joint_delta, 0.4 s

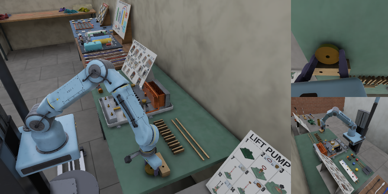R joints 17 50 -35 97 24 53 -99, 477 -345 25, -1 1 -100, -26 96 1, 56. Torso joints 455. Base. Camera 284 -844 772, 30 77 -57, 92 -38 -3

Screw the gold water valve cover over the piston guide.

R430373503598415491388491
